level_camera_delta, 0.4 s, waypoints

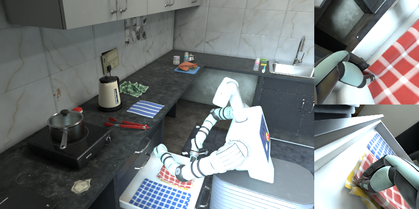R 269 1120 1198, 0 100 0, -41 0 -91, 2, tips 11 33 103, 17 46 104, 3 49 105. L 96 1112 1276, 0 100 0, -41 0 -91, 1, tips 14 -34 103, 19 -46 105, 3 -48 104. Base. Camera 1597, 1 45 89, 100 -2 0

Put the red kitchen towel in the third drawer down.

R502500505500500500519t502490501i501510501m501505500 L502500505500500500520t498510501i499491500m500494501
